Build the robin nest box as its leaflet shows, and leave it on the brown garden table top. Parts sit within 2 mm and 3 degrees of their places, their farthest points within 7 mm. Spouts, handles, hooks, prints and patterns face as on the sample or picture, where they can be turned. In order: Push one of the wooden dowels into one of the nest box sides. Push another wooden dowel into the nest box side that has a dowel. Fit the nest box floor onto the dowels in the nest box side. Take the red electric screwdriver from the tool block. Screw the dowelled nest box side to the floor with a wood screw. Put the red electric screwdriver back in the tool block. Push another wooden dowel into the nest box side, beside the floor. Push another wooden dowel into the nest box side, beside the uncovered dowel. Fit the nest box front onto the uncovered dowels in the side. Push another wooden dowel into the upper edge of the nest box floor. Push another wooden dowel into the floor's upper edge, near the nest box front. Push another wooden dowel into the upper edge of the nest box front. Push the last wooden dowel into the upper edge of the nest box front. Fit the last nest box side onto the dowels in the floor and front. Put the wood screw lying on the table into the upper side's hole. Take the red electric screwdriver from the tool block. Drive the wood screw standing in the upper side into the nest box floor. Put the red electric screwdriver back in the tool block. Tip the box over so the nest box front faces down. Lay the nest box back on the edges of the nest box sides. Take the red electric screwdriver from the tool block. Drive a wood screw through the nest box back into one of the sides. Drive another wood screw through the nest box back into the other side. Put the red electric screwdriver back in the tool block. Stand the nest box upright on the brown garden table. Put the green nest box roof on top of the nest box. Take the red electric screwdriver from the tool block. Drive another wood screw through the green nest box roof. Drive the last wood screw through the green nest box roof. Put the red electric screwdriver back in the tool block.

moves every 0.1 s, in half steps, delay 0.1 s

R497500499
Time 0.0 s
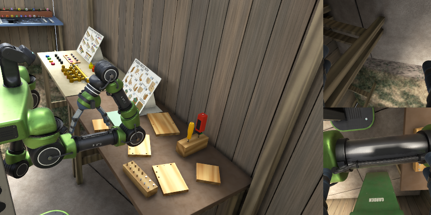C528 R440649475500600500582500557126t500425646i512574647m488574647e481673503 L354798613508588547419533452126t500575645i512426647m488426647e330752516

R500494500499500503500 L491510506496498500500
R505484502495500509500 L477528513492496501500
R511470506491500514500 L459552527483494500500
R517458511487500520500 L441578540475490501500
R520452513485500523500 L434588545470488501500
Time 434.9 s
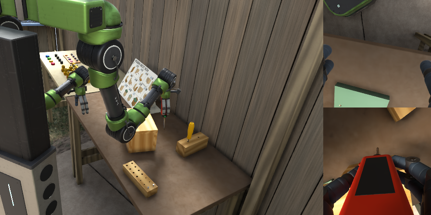C528 R521674566511599501513499401035t500475643i512526646m488527646e470659488 L397700597505599488442513580125t500572646i512430647m488430647e358662519

R515498477493478483500
R527488476495468481500
R554470485500460483500
R581456498505456490500
R610452513506458500500
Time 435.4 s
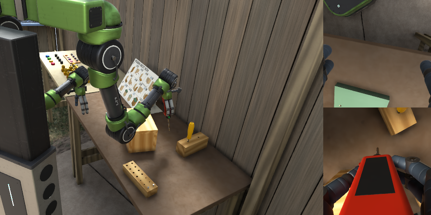C528 R527672563522598501530495405035t500475643i512526646m488527646e470659487 L397700597505599488442513580125t500572646i512430647m488430647e358662519

R633456521507460506500
R648470521503466512500
R654482515498470516500
R657496505493474520500
R650508493488478524500
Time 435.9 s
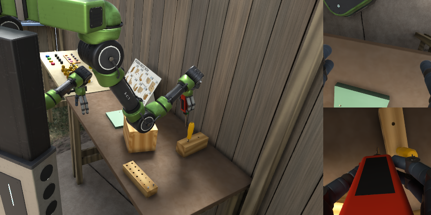C528 R553667567515599508552499415035t500475643i512526646m488527646e490649497 L397700597505599488442513580125t500572646i512430647m488430647e358662519

R629524484488480524500
R599536478487484522500
R559544481491490514500
R527546487
R508534493
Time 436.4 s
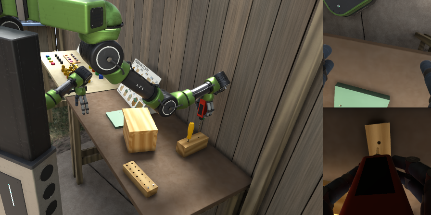C528 R575673565500600501562501421035t500475643i512526646m488527646e513630505 L398700597505599488442513580125t500572646i512430647m488430647e358662519

R499518496
hold
hold
hold
hold
hold
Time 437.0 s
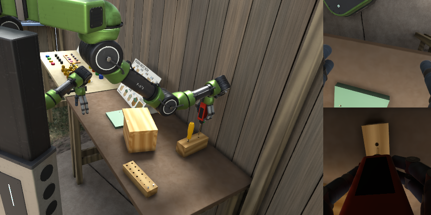C528 R576677565500600500562500421035t500475643i512526646m488527646e514629505 L397700597505599488442513580125t500572646i512430647m488430647e358662519

hold
R496492500
R494492500
hold
hold
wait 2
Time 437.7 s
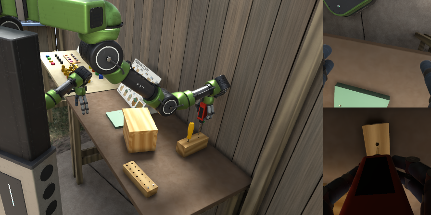C528 R575677565500600500562500421035t500475643i512526646m488527646e513630505 L397700597505599488442513580125t500572646i512430647m488430647e358662519

R499504498502498499500
R500512500
R503520501504498499500
R501522502
R498524501
R497526499
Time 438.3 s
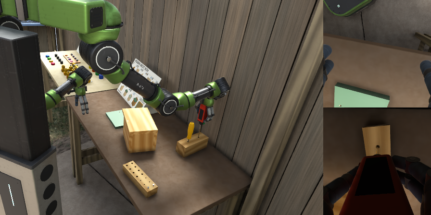C528 R576680566500600501563501422035t500475643i512526646m488527646e514629504 L397700597505599488442513580125t500572646i512430647m488430647e358662519

R497532499
R497538497
R497546497
R495550498
R495548498
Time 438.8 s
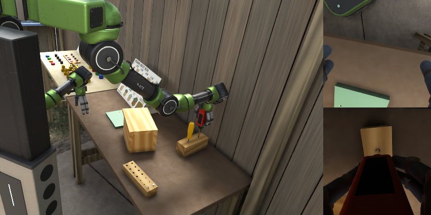C528 R576688566500600502563501422035t500475643i512526646m488527646e513630504 L397700597505599488442513580125t500572646i512430647m488430647e358662519

R496538500
R497528499
R497518499
R497510499
hold
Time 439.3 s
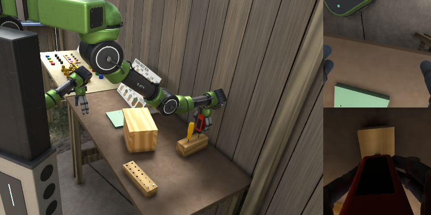C528 R576696566500600502563501422035t500475643i512526646m488527646e514629505 L397700597505599488442513580125t500572646i512430647m488430647e358662519

hold
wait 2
R495496498t500522492i500482495m500482495
Rt500499500i500499500m500499500
Rt500499500i500501500m500501500
Rt500498500i500502500m500502500
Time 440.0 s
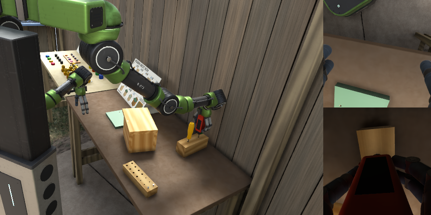C528 R576696566500600502563501422038t500472644i512527646m488528646e514629505 L397700597505599488442513580125t500572646i512430647m488430647e358662519

Rt500498500i500503500m500503500
Rt500494500i500506500m500506500
R497498499t500493501i500506500m500506500
hold
hold
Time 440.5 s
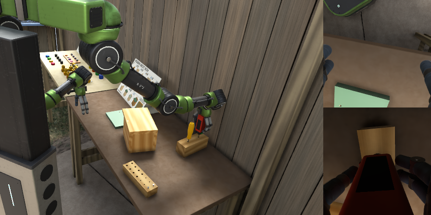C528 R576696566500600502563501422051t500465645i512534646m488534646e514629505 L397700597505599488442513580125t500572646i512430647m488430647e358662519

hold
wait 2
R495480498 L507498497496492491500t500492500i500508500m500508500
R497460497 L517498495493486481500t500488500i500511500m500512500
R497432499 L534496493488476468500t500489500i500511500m500512500
R497410499 L545498489485470456500t500489500i500510500m500511500
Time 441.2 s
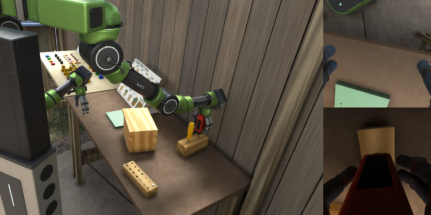C528 R576694566500600502563501422054t500464645i512535646m488535646e514629505 L399700596508599487440516578110t500565646i512437647m488437647e358662519

R497394499 L553496488482464449500t500489500i500510500m500512500
R497388497 L559496486480460443500t500489500i500510500m500512500
R497392497 L561496485479458442500t500490500i500510500m500512500
R497404497 L562498484478458440500t500489500i500511500m500512500
R497424499 L562498484480458439500t500489500i500511500m500512500
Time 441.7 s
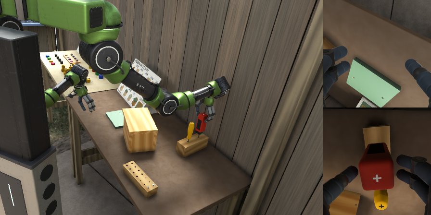C528 R576674565501600502563501422054t500464645i512535646m488535646e514629505 L411700594546587482434547558074t500546646i512454647m488457647e356662519

R497442499 L562498484481458441500t500489500i500511500m500512500
R496462500 L562498482481458441500t500488500i500512500m500512500
L564498481479458442500t500489500i500512500m500505500
L564498481478458440500t500494500i500506500m500505500
L564498481478458440500t500498499i500502499m500501499
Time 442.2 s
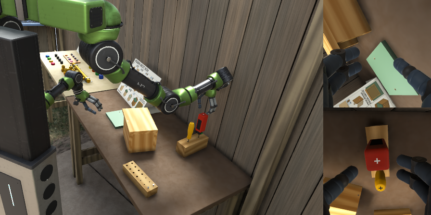C528 R576665566501600502563501422054t500464645i512535646m488535646e515627505 L423699592577563490444574536043t500531646i512469647m488472647e353663514

L564500481480458439500t500493498i500505499m500506499
R497498499 L565500481481458441500t500498500i500503500m500502500
L565500481481458441500i500502500
L565500481479460442500
L560500483481462445500t500501500
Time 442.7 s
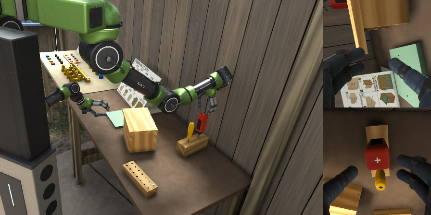C528 R576665566500600502563501422054t500464645i512535646m488535646e515627505 L437698589596528508471595513034t500526646i512474647m488475646e349663505

L554502485484468453500
L550500491489476468500
L546500497494486479500
L532498500
L518500502
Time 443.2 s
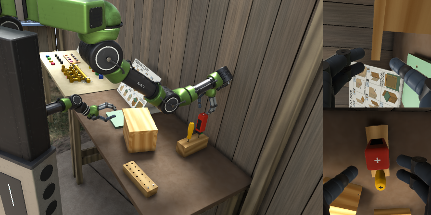C528 R576665566500600502563501422054t500464645i512535646m488535646e515627505 L448698588596502526498600500035t500527646i512475647m488475647e347663502

hold
hold
L499498498500500500500
hold
hold
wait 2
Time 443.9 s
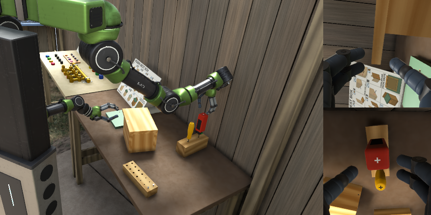C528 R576665566500600502563501422054t500464645i512535646m488535646e515627505 L451698588596500527500600500035t500527646i512475647m488475647e348663504

L513498501
L534498504
L558498510502500499500
L570500515
L571500517
L562498516
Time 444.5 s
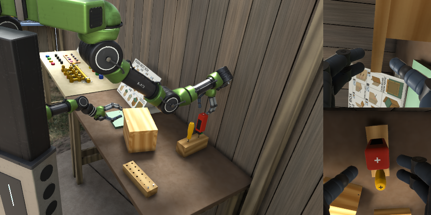C528 R576665566500600502563501422054t500464645i512535646m488535646e515627505 L458698589596500527500600500035t500527646i512475647m488475647e351663508

L550498513
L536496510
L521498505
hold
hold
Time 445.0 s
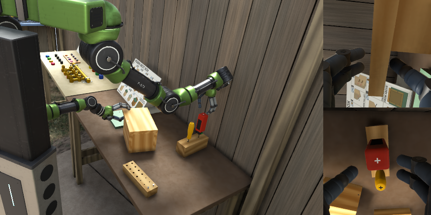C528 R576665566500600502563501422054t500464645i512535646m488535646e515627505 L468698592596500527500600500035t500527646i512475647m488475647e357662514

hold
hold
Lt500491500i500508500m500508500
Lt500488500i500512500m500512500
Lt500488500i500512500m500512500
Lt500495498i500504499m500504499
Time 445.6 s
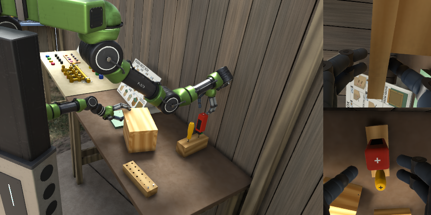C528 R576665566500600502563501422054t500464645i512535646m488535646e515627505 L469698593596500527500600500022t500520646i512481647m488481647e357662515

Lt500482491i500513494m500514494
Lt500469481i500524488m500525488
Lt500463475i500530484m500530484
Lt500463474i500531483m500531482
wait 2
L498490494503498501500
L500480489508498503500
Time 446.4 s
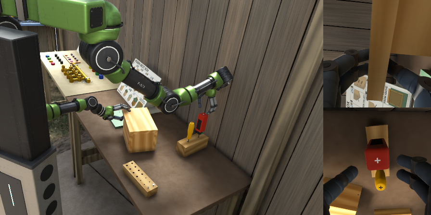C528 R576665566500600502563501422054t500464645i512535646m488535646e515627505 L469698592596500528500600501011t500514644i512486646m488486646e357662514

L500464478517498506500
L500450468524496508500
L499438453532492509500
L497428443537490511500
L494426436539486513500
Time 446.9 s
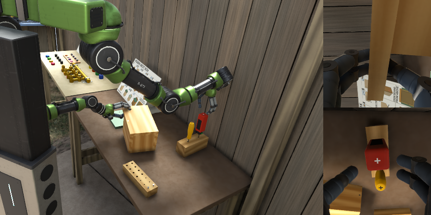C528 R576665566500600502563501422054t500464645i512535646m488535646e515627505 L469691587595501530495599513011t500514644i512486645m488486645e354663511

L493428434539482513500
L494434431539480513500
L496438431540478514500
L500444429538476515500
L504448428536474516500
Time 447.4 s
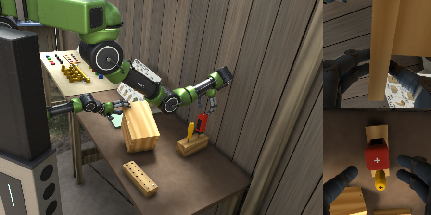C528 R576665566500600502563501422054t500464645i512535646m488535646e515627505 L469678573591501542481590538011t500514644i512486645m488486645e345663504

L508452428536474516500
L513454428534472517500
L518458431535472518500
L524462430534472521500
L531470432535474523500
